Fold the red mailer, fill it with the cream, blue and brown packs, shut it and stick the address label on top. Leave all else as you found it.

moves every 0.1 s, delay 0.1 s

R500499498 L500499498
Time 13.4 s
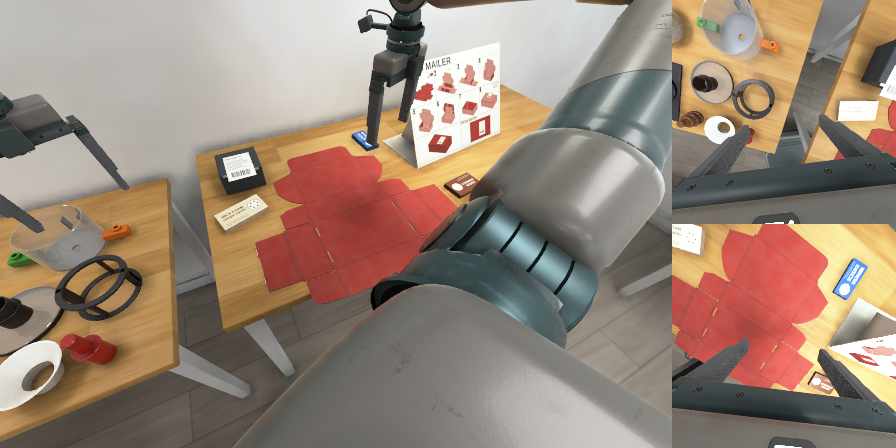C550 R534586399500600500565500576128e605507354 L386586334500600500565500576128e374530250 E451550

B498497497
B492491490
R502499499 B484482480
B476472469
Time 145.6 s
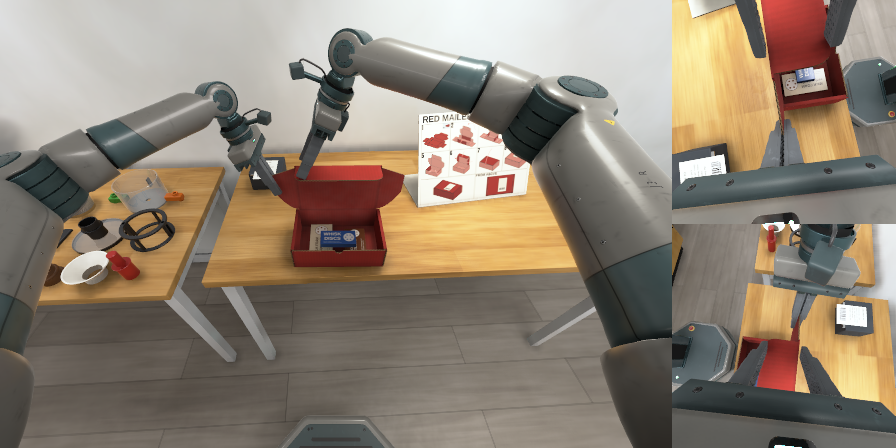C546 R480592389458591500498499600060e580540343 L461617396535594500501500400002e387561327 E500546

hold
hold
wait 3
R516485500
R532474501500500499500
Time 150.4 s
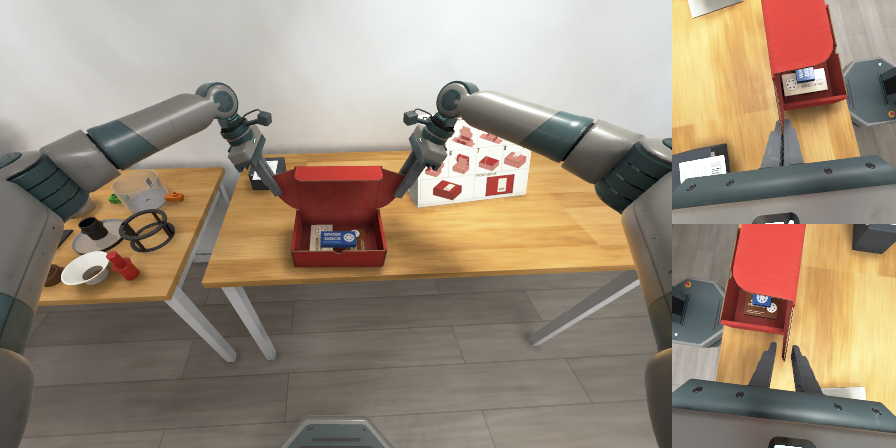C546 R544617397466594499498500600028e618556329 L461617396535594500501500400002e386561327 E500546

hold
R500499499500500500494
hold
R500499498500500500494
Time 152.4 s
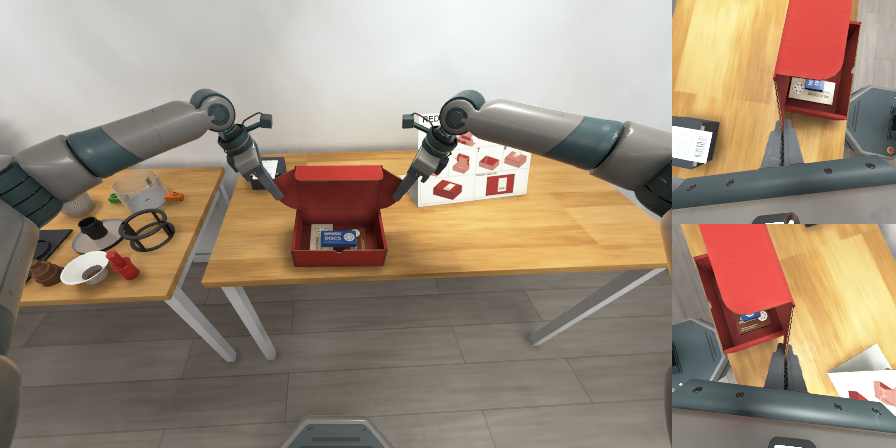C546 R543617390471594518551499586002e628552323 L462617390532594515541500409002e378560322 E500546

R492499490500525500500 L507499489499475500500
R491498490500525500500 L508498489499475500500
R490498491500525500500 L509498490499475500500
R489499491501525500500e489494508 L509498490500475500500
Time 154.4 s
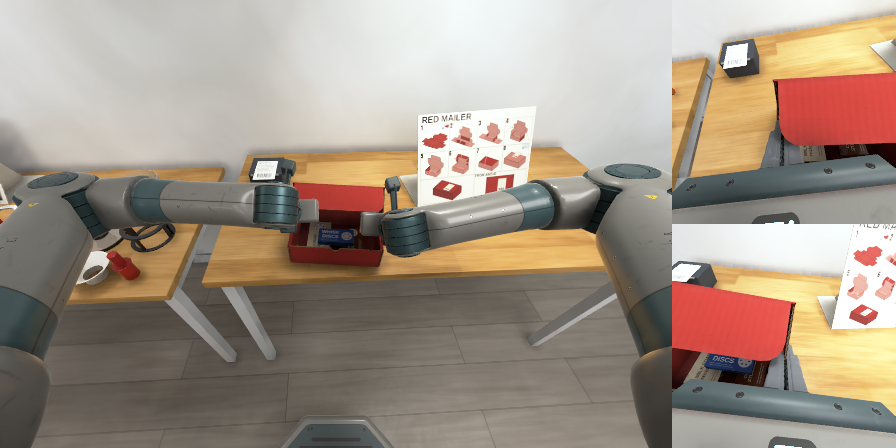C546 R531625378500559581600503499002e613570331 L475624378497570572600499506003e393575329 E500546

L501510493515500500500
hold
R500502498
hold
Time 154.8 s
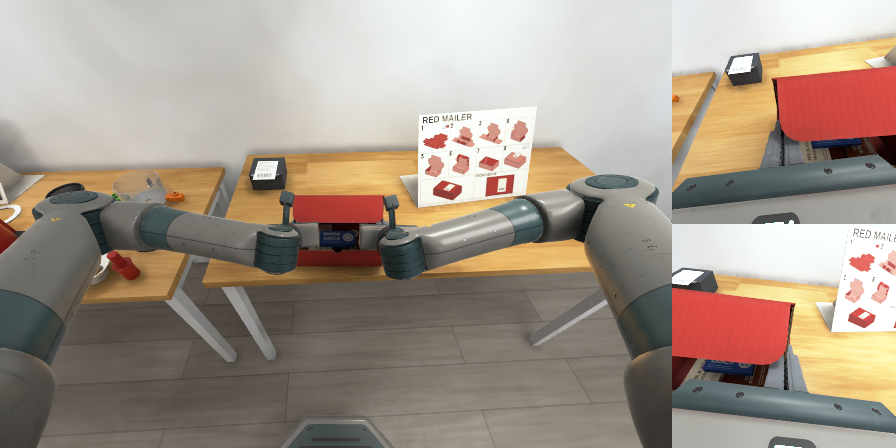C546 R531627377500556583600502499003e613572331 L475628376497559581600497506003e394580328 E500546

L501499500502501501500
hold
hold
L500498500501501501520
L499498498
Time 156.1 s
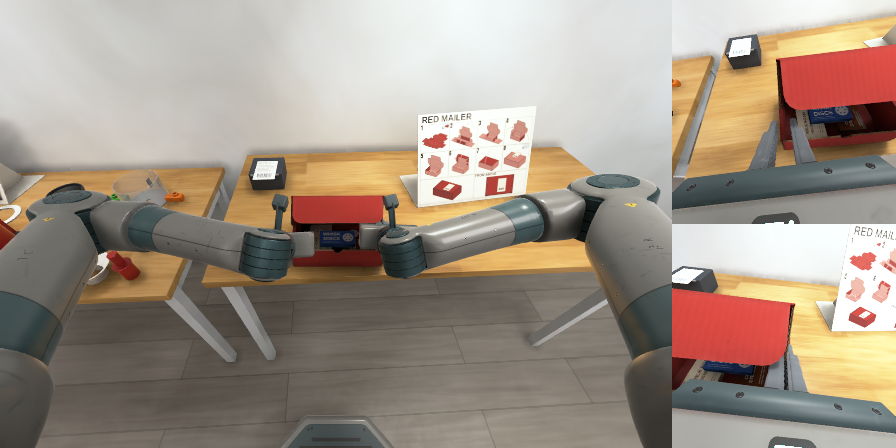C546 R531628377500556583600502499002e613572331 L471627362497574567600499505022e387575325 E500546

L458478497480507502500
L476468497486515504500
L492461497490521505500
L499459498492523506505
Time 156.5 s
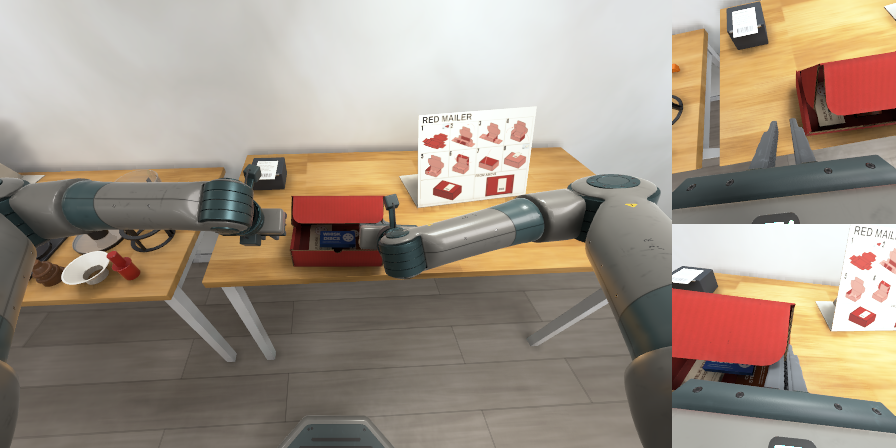C546 R531628377500556583600502499002e613572331 L459620361501587550600502495022e374563318 E500546

L501459498493523506500
L501459498493524506509
L503460498493524506500
L505460499493524506508
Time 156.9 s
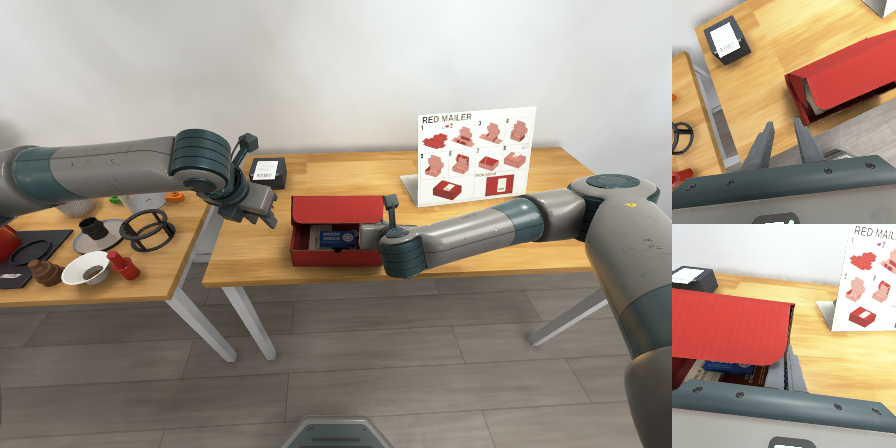C546 R531628377500556583600502499002e613572331 L459607360507591541595507468037e371552316 E500546

L513465501493524506500
L522470504493524506509e520476515
L530480506493524506500
L535487508493524506509
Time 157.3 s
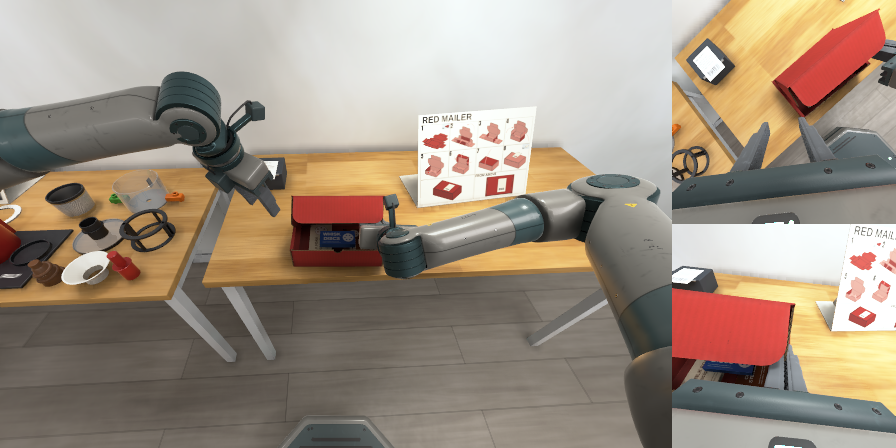C546 R531627377500556583600502499002e613572331 L464596361511594531582509443054e377544320 E500546

L538494509493524506500
L539497510494524506500
L539499510494524506500
L539500509494523506500
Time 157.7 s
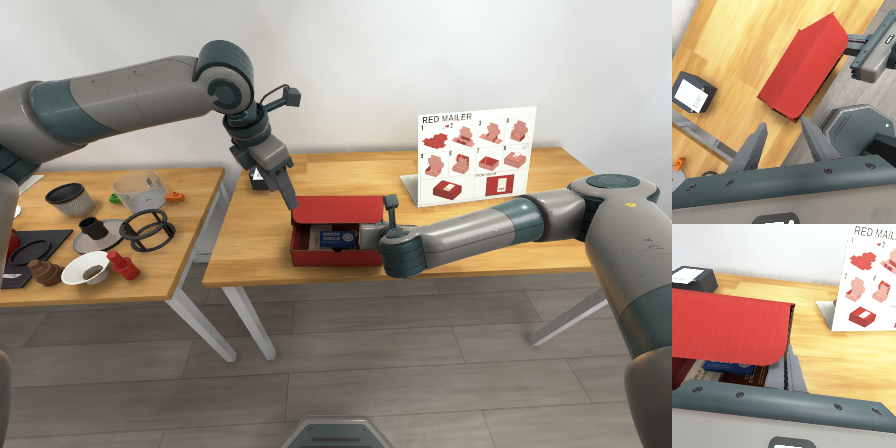C546 R531627377500556583600502499002e613572331 L476594365511597520562509422063e390542329 E500546

L539500509494523506500
L539500509494523506503
L539500510494524506500
L538501510494524506500
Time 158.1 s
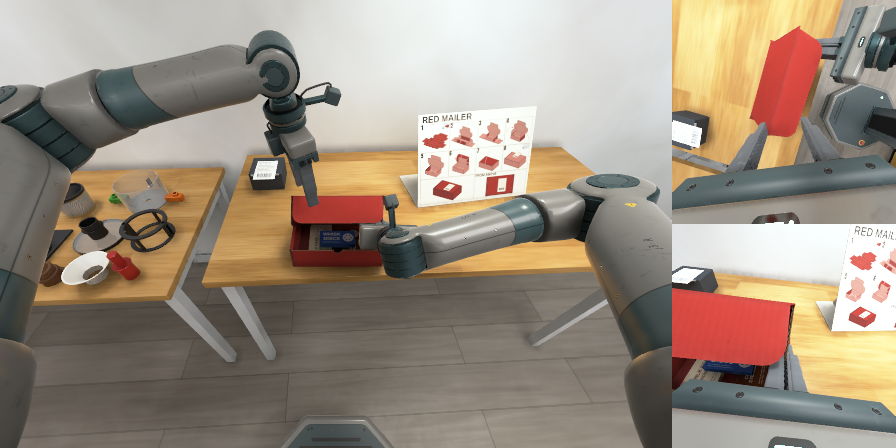C546 R531627377500556583600502499002e613571331 L488594368508599510538506408066e405541336 E500546

L536507509494524506500
L532514508494523506500
L524524505495519505500e537509509
L515529503496514503500
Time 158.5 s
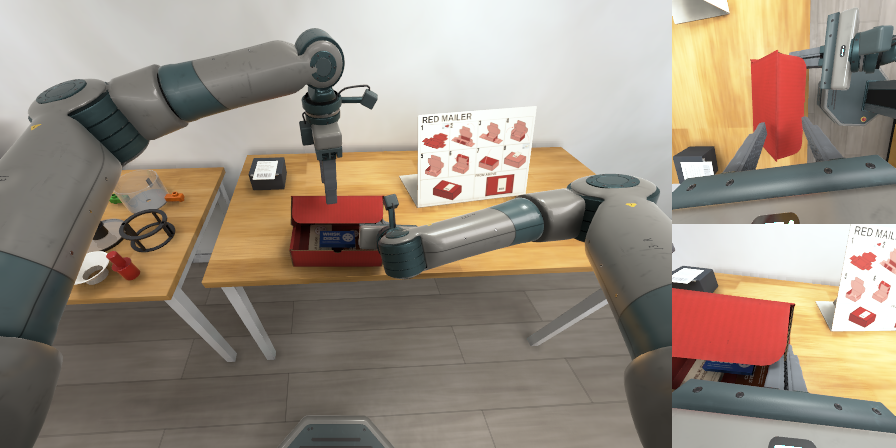C546 R531627377500556583600502499002e613571331 L500597372503600500512500401066e421542341 E500546

L507523501498508502500
R500501499499500500500
hold
hold
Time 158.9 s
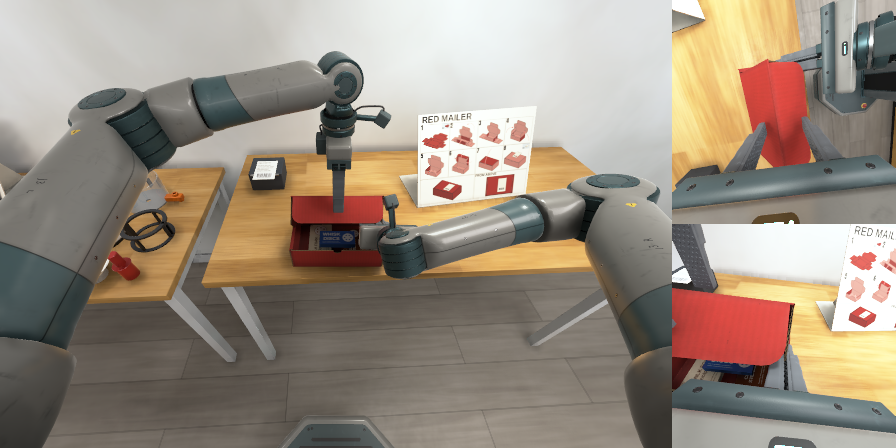C546 R531628377500556583600502499002e613571331 L503604372500600497502497400066e425545342 E500546

hold
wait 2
L498500500
hold
hold
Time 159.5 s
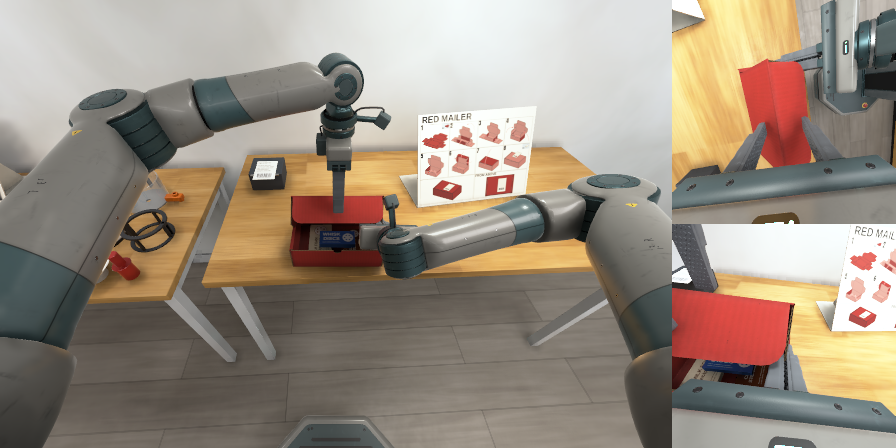C546 R531628377500556583600502499002e613571331 L503604372500600497502497400066e424545342 E500546

hold
hold
L499509499
L499517498501501499500
L499517498
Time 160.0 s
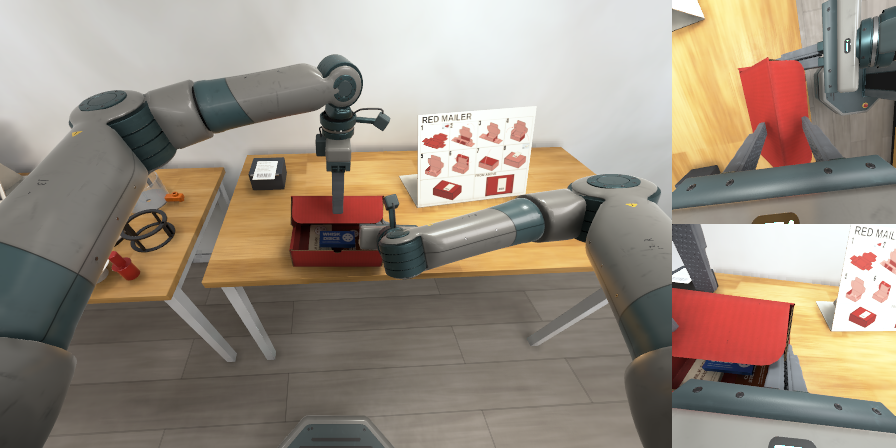C546 R531628377500556583600502499002e613571331 L502607372500600497502497400066e424546342 E500546

R500501499499500500520
L499503499500500500500
R501500497
R501498486497500500500
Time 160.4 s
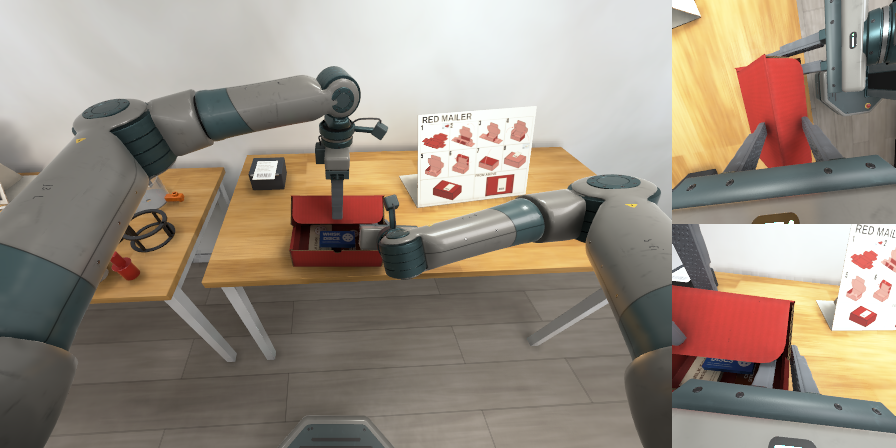C546 R531628377500557582600502499022e613572330 L502609372500600498501498400066e423548342 E500546

R501497473494500500500
R500496462491500500500e500495501
R502497460488500500500
R510498470484500500500 L499499498500500500497
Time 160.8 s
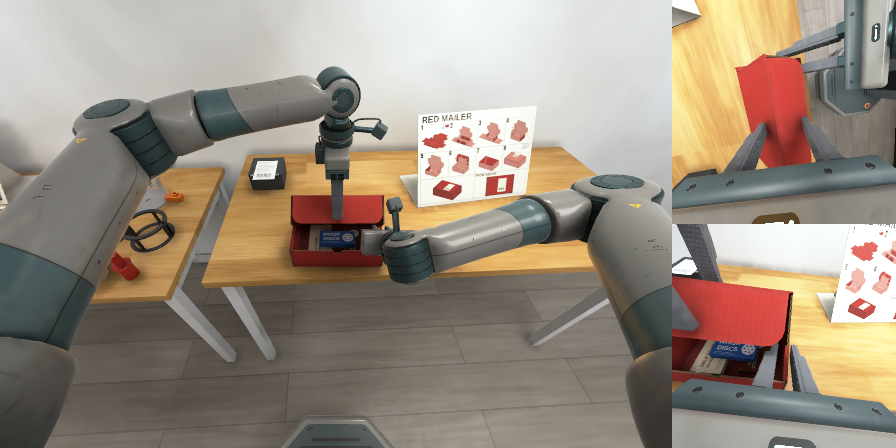C546 R531627367499564577600502499022e614571330 L502609372500600498502498400066e423548342 E500546

R521498483479500500500 L499499498500500500509
R539495493476501499500
R549491497476501500500e551463468 L500500499
R540491498483500501500
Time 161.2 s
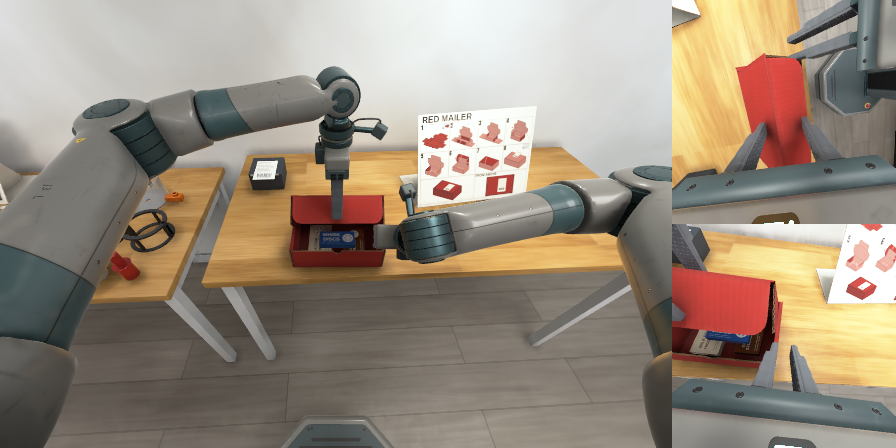C546 R542627363501581559600500499022e625562324 L502609372500600498501498400065e423548342 E500546

R523493498490500501500
hold
hold
hold
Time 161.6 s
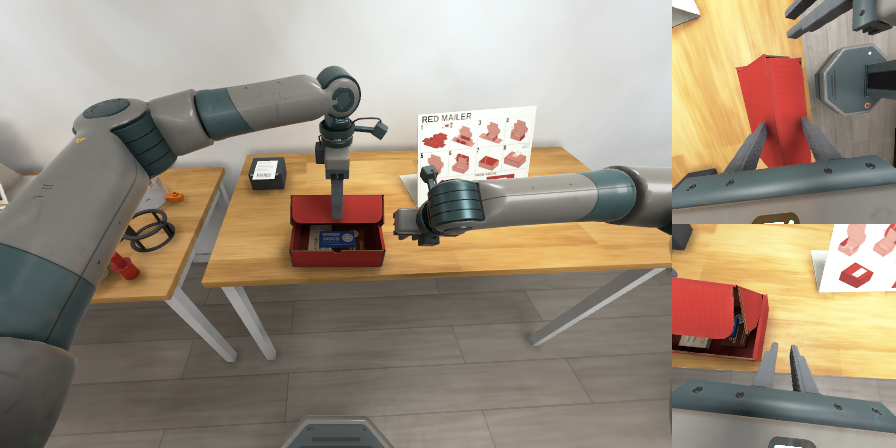C546 R548625363500586552600501499022e632557320 L502609372500600498502498400065e423548342 E500546

hold
R499499499
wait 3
R502497498499493497500 L500507495507500500497
R505496497498485494500 L500513491514500500496
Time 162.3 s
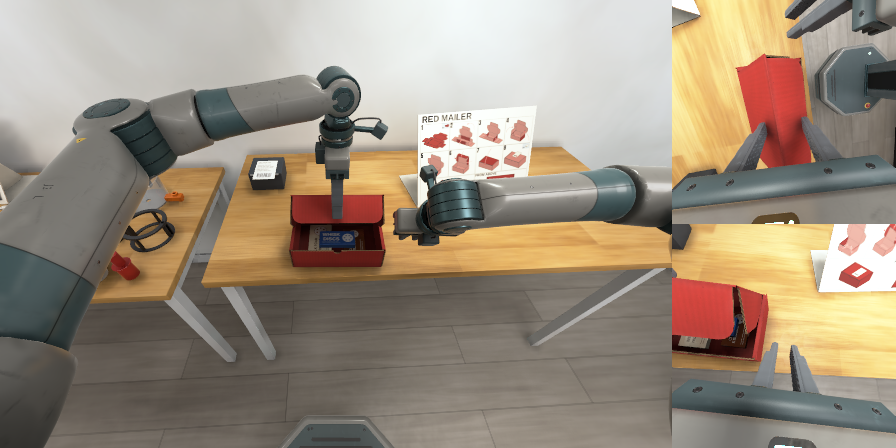C546 R548625363500586552600501499022e632557320 L502609372500600498502498400065e423548342 E500546

R508494497497479491500 L500516489518500500500
R509494496497477490500 L500515490518500500500
R509493497497477490500 L500513493516500499497
R509493497497477490500 L500512494515500500497
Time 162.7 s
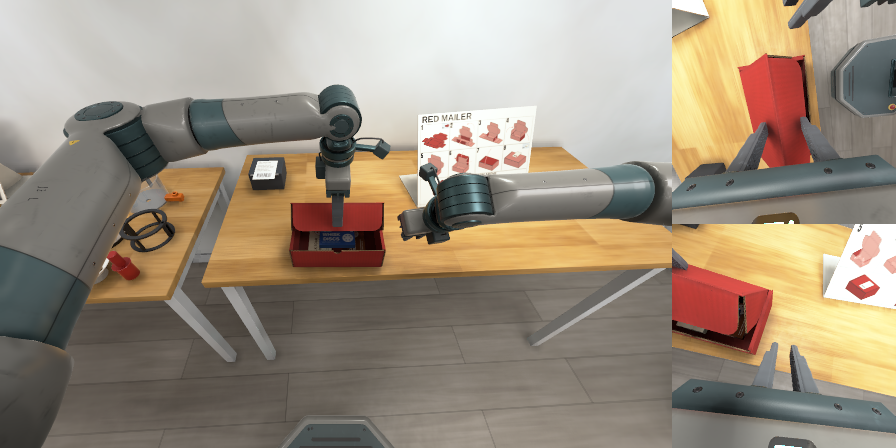C546 R550623362497587549597491521022e636553316 L502614370500598518502518402059e419549341 E500546

R509494497497477490500e510484490 L500512495515500500497
R509494496496477490500 L499512495515500500500
R509494496496477490500 L499512495515500500500
R508493496496476490500 L499512495516500500497
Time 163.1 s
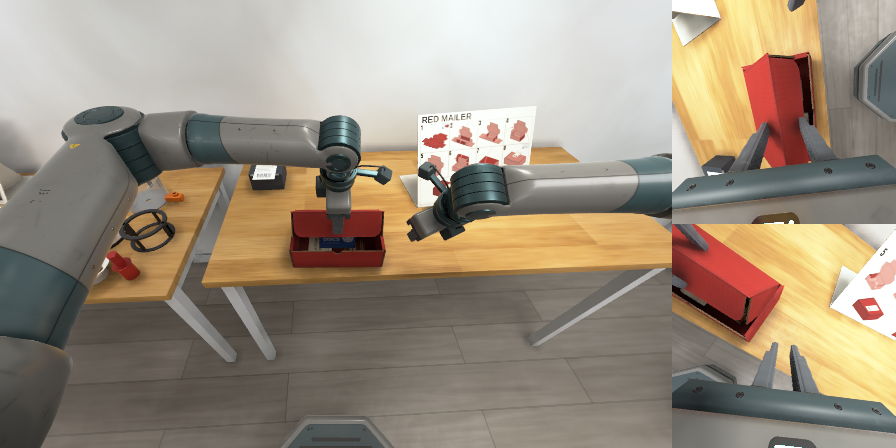C546 R554622361495590544587482547022e639548313 L503618369499594535502535406056e418551341 E500546

R508493497497476490500 L499514495518500500500
R508493497497477490500 L499516494518500500500
R509494496497477490500 L499517493514500500500
R509494496496477490500 L499516493507500500500
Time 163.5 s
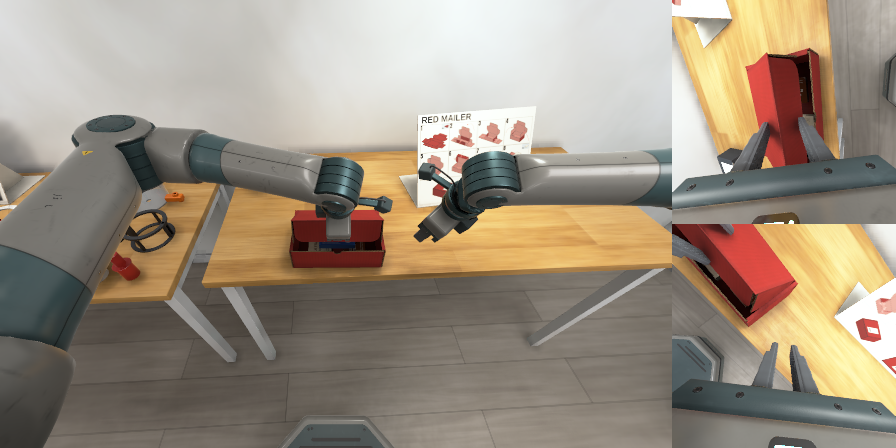C546 R557620361494592539568475569022e641545310 L502623367499585553502553415054e420555342 E500546

R509494496496477490500 L499513494499500500500e502507500
R508493497496477490500 L499511494493500500500e498501500
R508493497497477490500e500488498 L499510491486500500497e495500500
R509493497497477490500 L499511488481500500512
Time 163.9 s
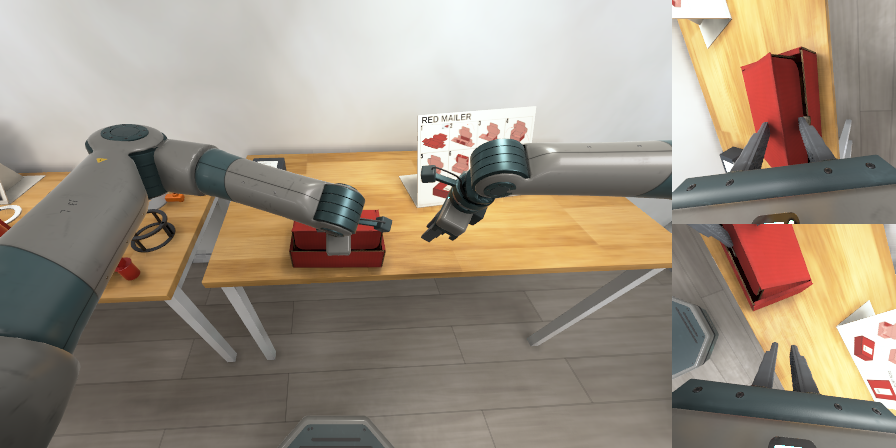C546 R560618360494594534545472585022e643541309 L503626365499585553501553415052e420556342 E500546

R509493496497477490500 L499512486477500499500
R509494496496477489500 L499512486476500499510
R509494496497477489500 L499512488476500499500
R508494497497478490500 L500511492478500500500
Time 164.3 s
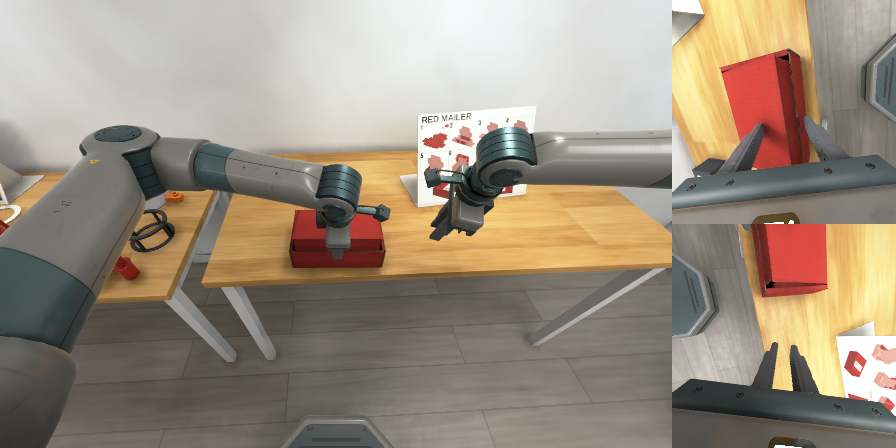C546 R563616359497596529517472594022e643538308 L502631361500595531502531405076e418558341 E500546

R505495497498484493500 L500512495482500500500
L500512497488500500500
L500509498
hold
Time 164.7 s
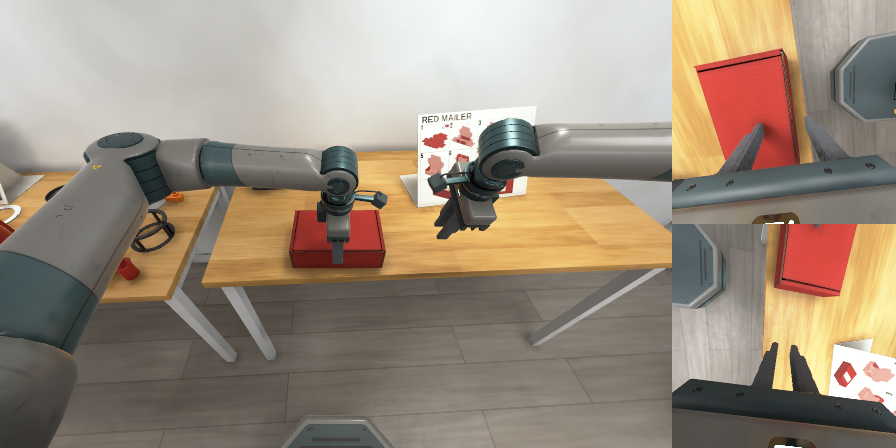C546 R565615358500596527499473596022e643537308 L503635360500599512502512401075e419561341 E500546

L499502499499500499500
hold
hold
hold
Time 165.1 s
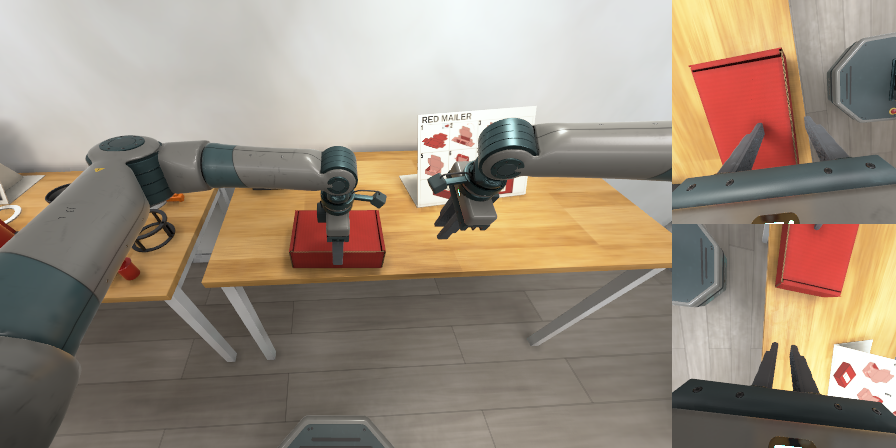C546 R565615358500596527498473596022e642537308 L503635360500599511502511401075e418561341 E500546

L495480503503500500495
L489461509507500501500
L478450521511499501494
L468455530512499500500e472470493
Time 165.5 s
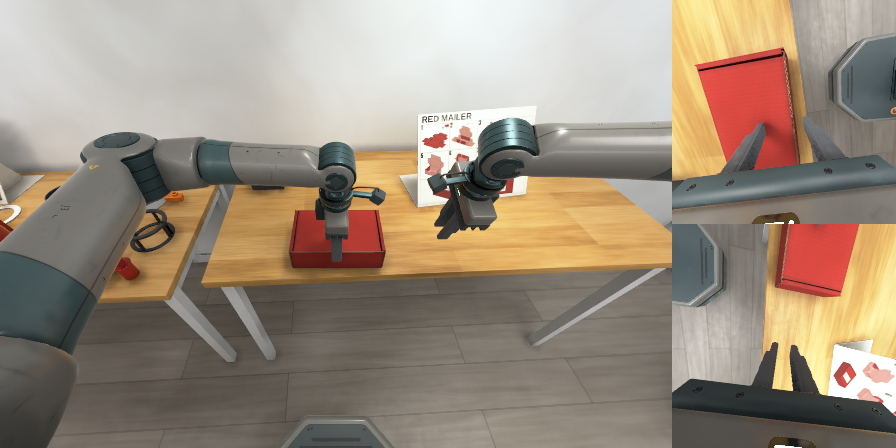C546 R565615358500596526498474596022e642537307 L501628361500599515502515401065e416555340 E500546

L459468539513499500495e466479490
R499499499 L454479545513499500500e461486487
Re499500501 L451488547513499501495e463494486
L451492549513499501500e462498485
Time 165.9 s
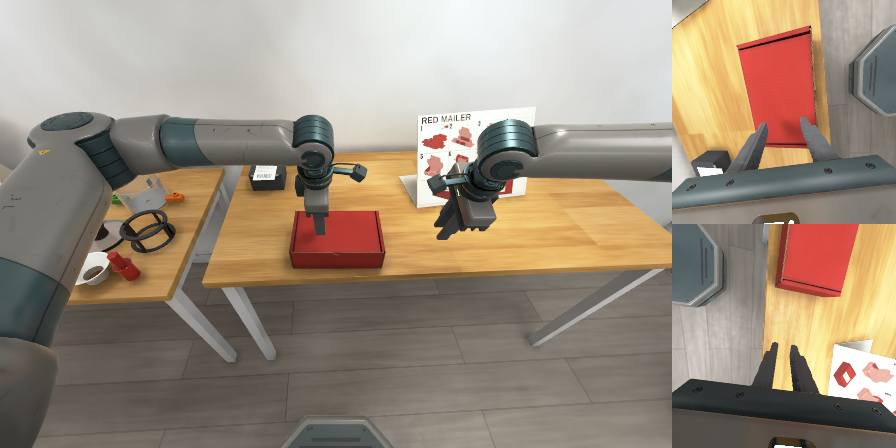C546 R565615358500596527498473596022e643537308 L488618374499596529503529404055e404550336 E500546

L451495549513499501495
L450499548513499500500
L450504548513499500495
L451507548513499500500
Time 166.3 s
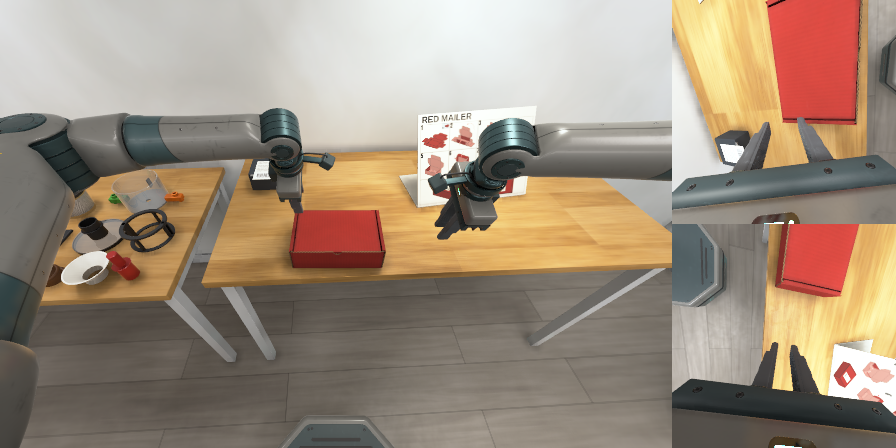C546 R565615358500596527498473596022e643536308 L472617391498590543504543410045e392551331 E500546

L452511548513499501495
L452514547513499501500
L453517547513499500495e480516487
L452517547513499500500
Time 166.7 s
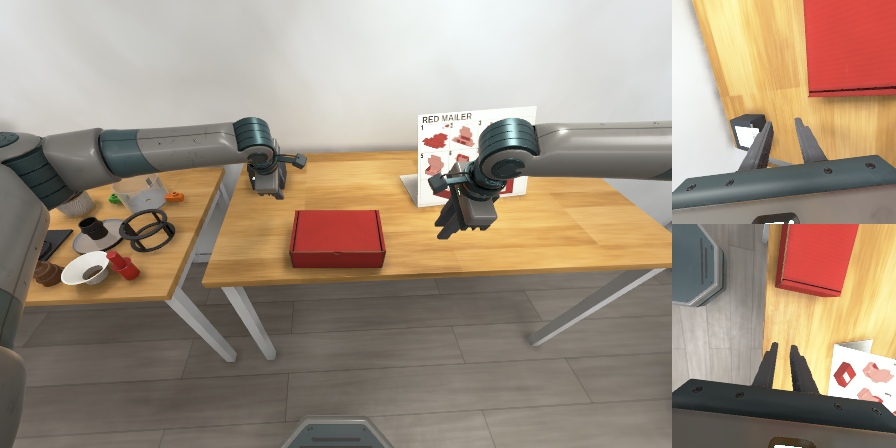C546 R565615358500596527498473596022e643536307 L456621407497584555504555416035e384556326 E500546

L452518547513500500495
L455517544513500501500
L468512531
L483506516506500500500
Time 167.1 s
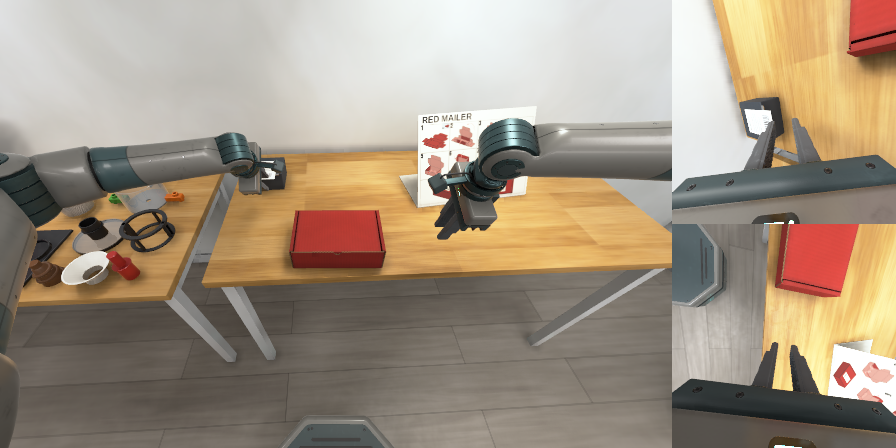C546 R565615358500596527498473596022e643536307 L440627422496575566504566425030e379561322 E500546

hold
hold
hold
hold
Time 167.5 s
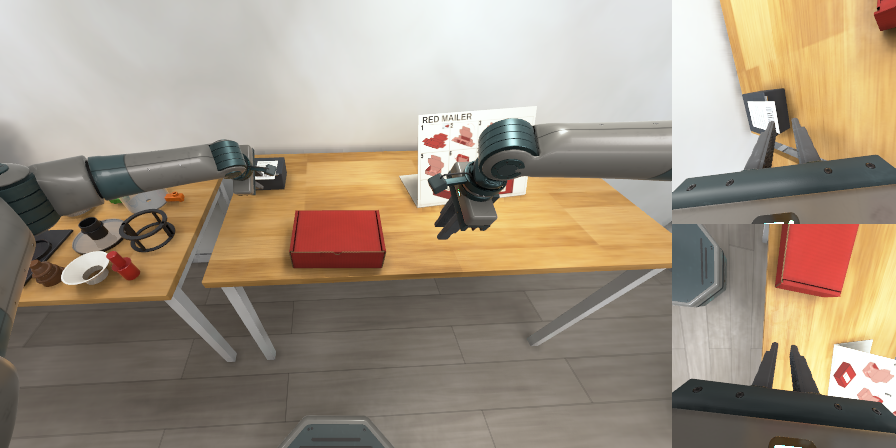C546 R565615358500596527498473596022e643536308 L438628425497573568504568427030e378562322 E500546

hold
hold
L502499499
hold
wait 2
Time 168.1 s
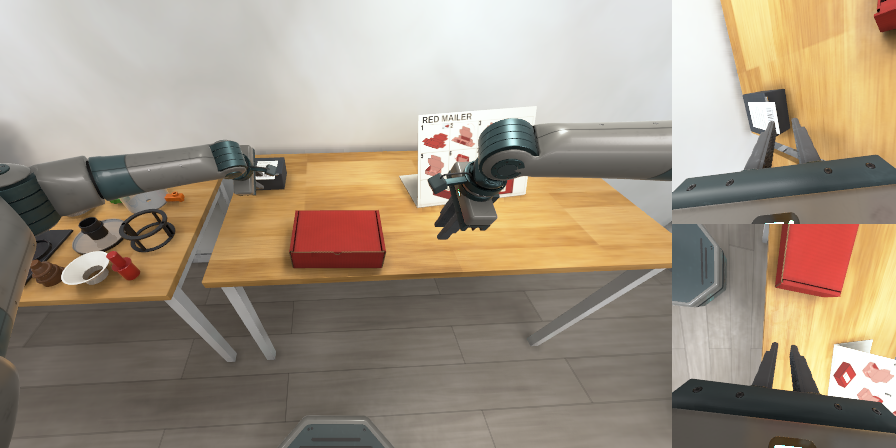C546 R565615358500596527498473596022e643536308 L438628425497573568504568427030e379562322 E500546

hold
L499508514
L499516529500499501500
L498517538
L499511537
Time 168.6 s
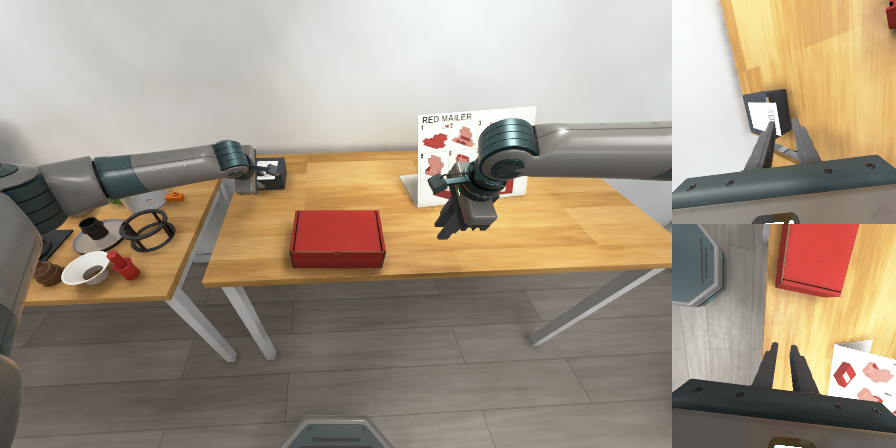C546 R565615358500596527498473596022e643536308 L438632430496573568504568427030e384565325 E500546

L499504525
hold
L499498503
hold
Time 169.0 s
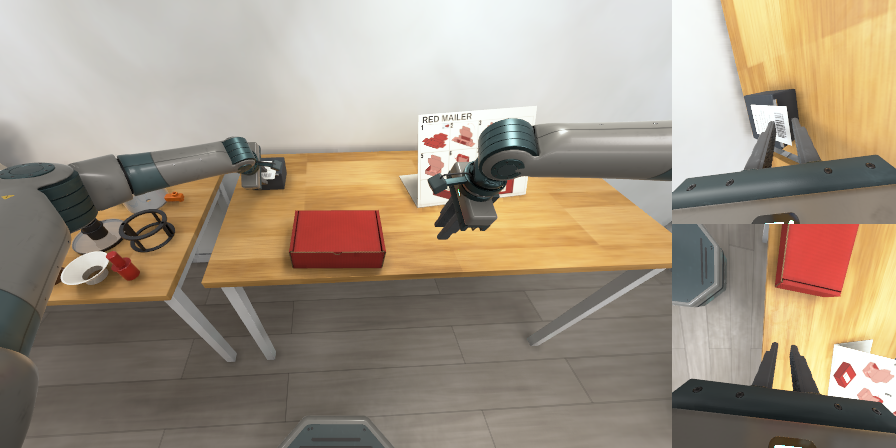C546 R565615358500596526498474596022e643536307 L437634438495573568504568427030e388566327 E500546

hold
L500499499500500500495
hold
hold
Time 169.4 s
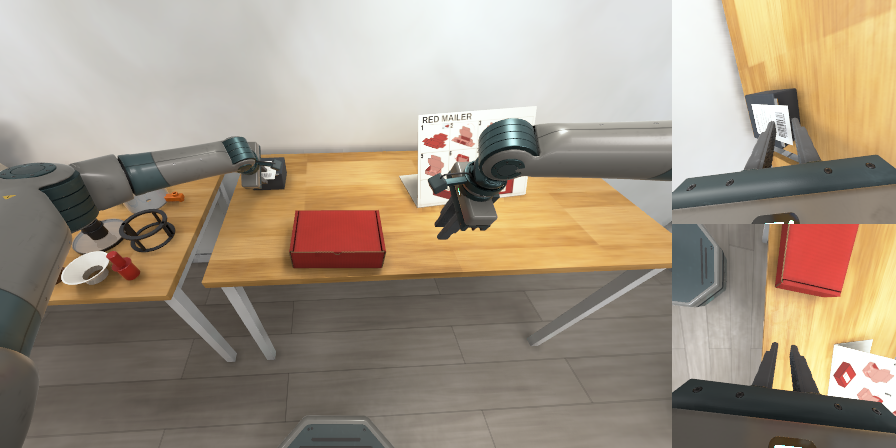C546 R565615358500596527498473596022e643536307 L437634438495573568504568427025e388566328 E500546

L500498499500500500495
hold
L500499499500500500495
L500499499
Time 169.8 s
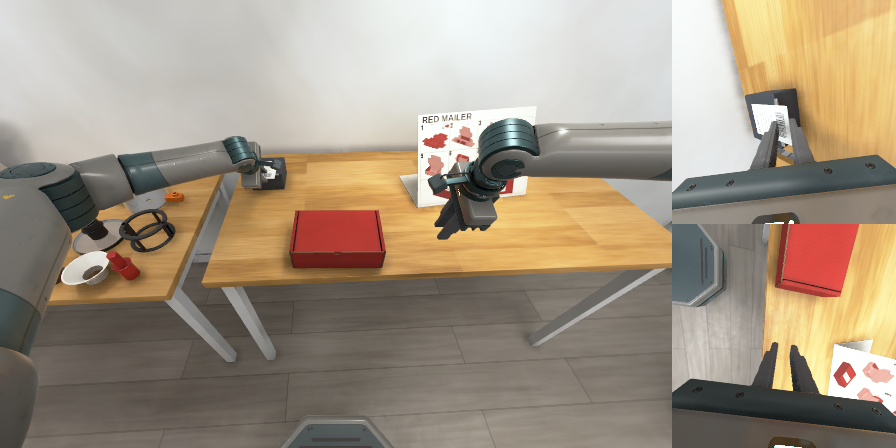C546 R565615358500596527498473596022e643536308 L438634438495574568504568427016e388566328 E500546

L500500500501500500495
hold
L499499499500500500497
hold
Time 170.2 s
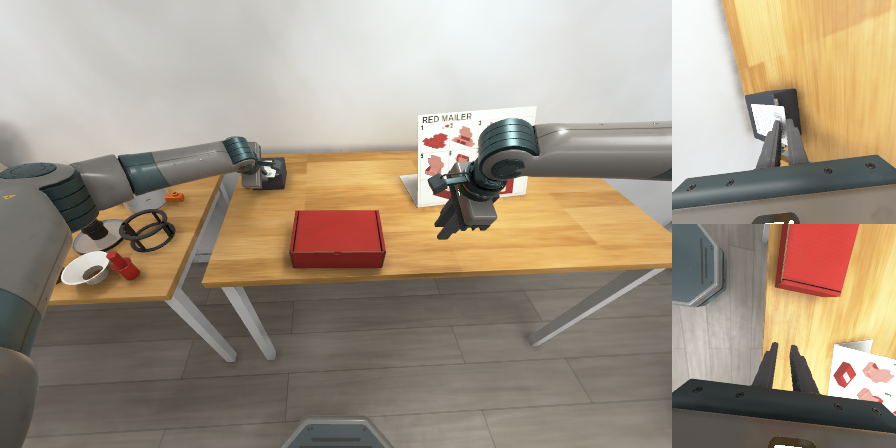C546 R565615358500596526498474596022e643536307 L438634438495573568504568427008e388566328 E500546

L499500499500500500497
hold
hold
L499501498
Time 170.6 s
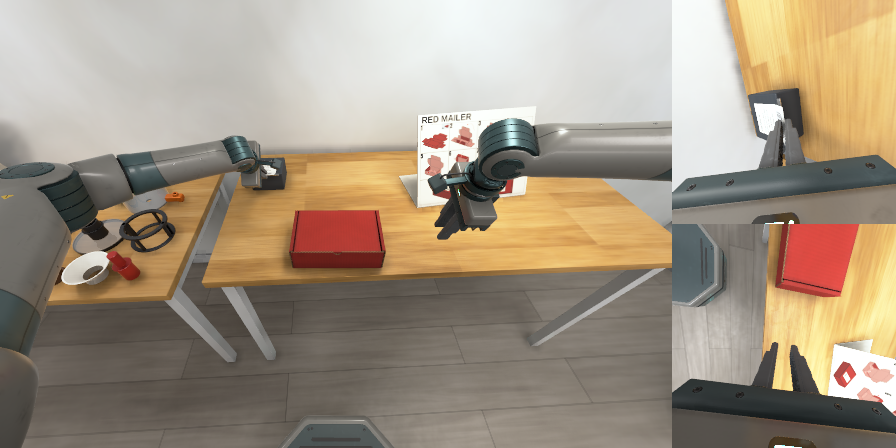C546 R565615358500596527498473596022e643536308 L437632439495572569504569428006e388566328 E500546

L499494497e501493501
L500481494498500500505e498486500
L500467490498500500505e495479499
L500451484498500500505e491474497
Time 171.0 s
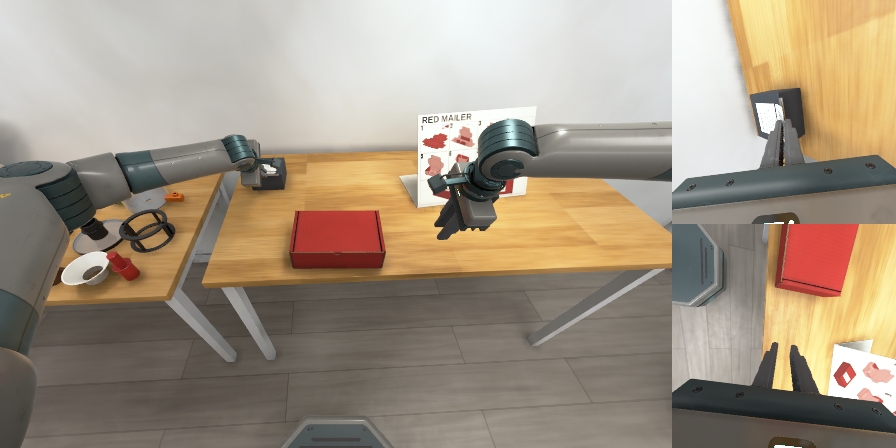C546 R565616358500596526498474596022e643536307 L438630438495573569504569428001e387563327 E500546

Re499500501 L500439483499500500490e488468495
L509443478e491471496
L524455471e497475498
L539469464500501500500e505482503
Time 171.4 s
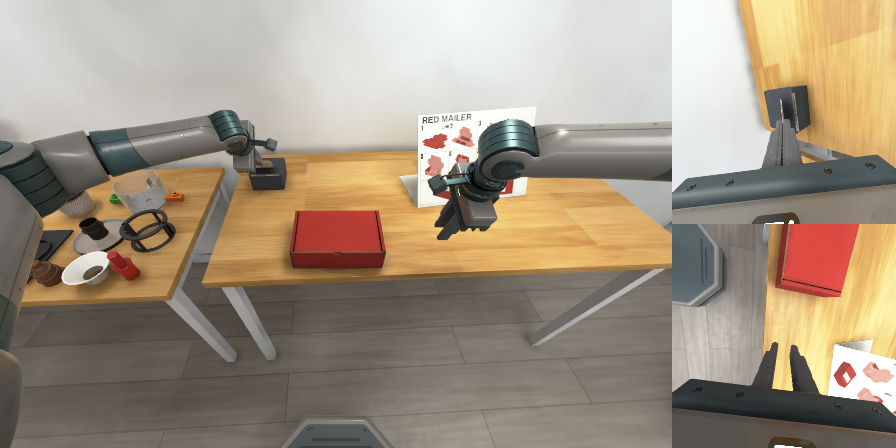C546 R565615358500596527498473596022e643536308 L439612433495573568504568427000e383552325 E500546

L548479459500501500500
L552486457
L553491456
L553496456499501500500
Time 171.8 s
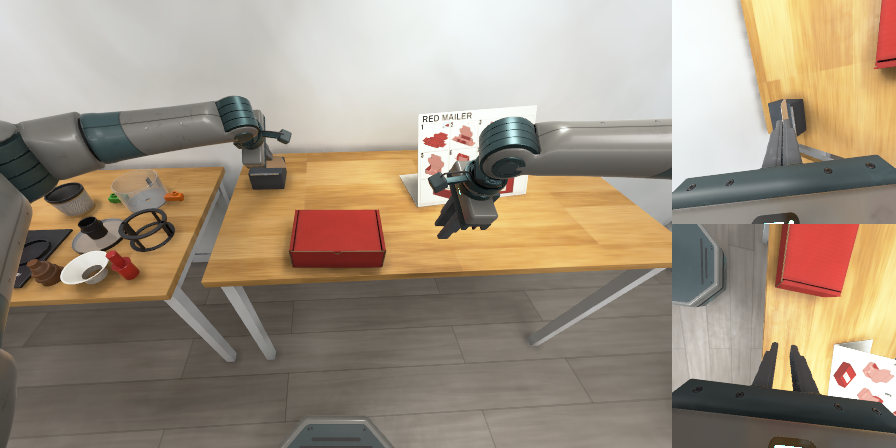C546 R565614358500596526498474596022e643536307 L454604420496573568504569427000e386548328 E500546

L553499456
L552502456
L552503456500501500500e532499516
L552504456
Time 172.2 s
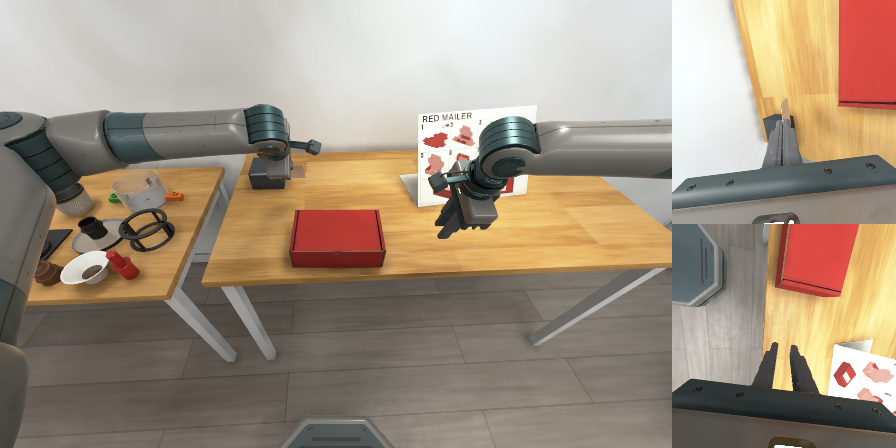C546 R565614358500596526498474596022e643536307 L472604406497573568503568427000e395548333 E500546

L553504456500501500500
L552505456
L552505456
L552504456500501500500
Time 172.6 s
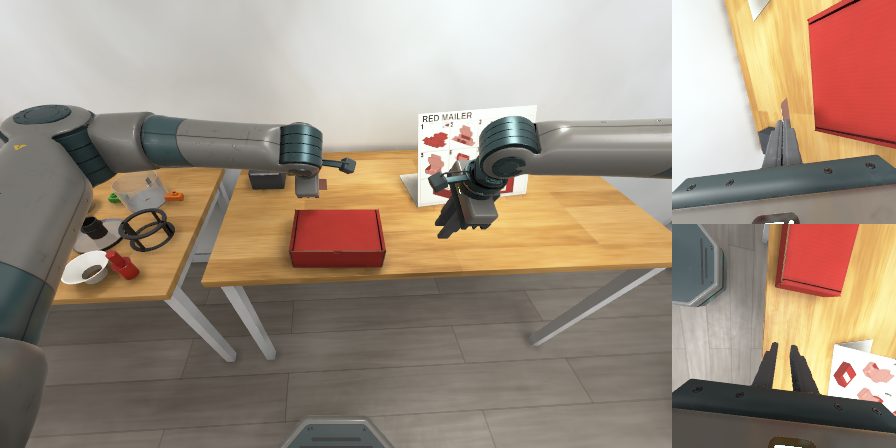C546 R565614358500596526498474596022e642535307 L490605392497573568502568427000e409549338 E500546

L552504456
L543503463
L526502477
L511500489
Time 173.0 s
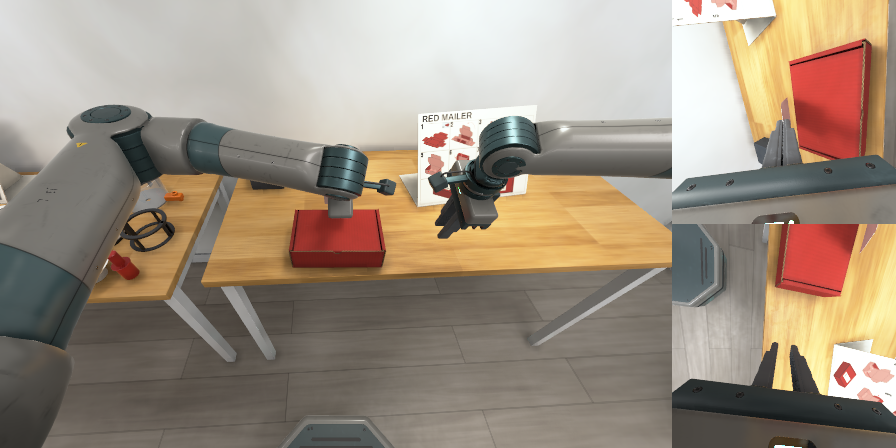C546 R565614358500596526498474596022e642535307 L506607379498573569502569427000e424550342 E500546

hold
hold
L499499499
hold
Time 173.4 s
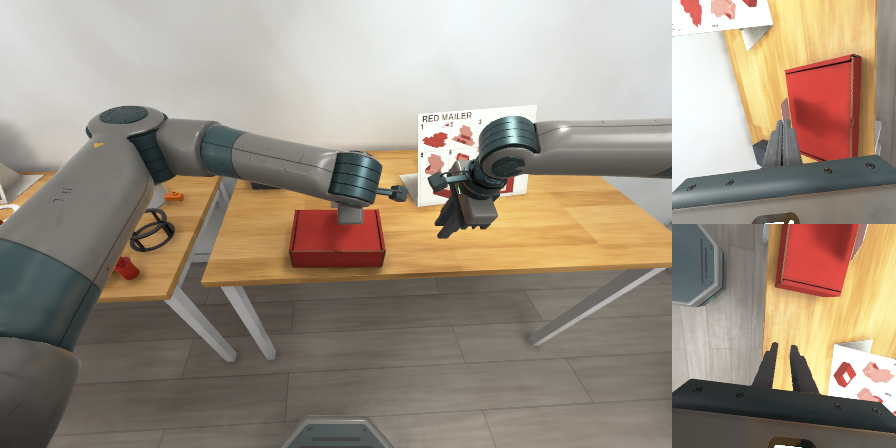C546 R565614358500596527498473596022e642535307 L508607377498573568502568427000e425550342 E500546

hold
L498499499
hold
hold
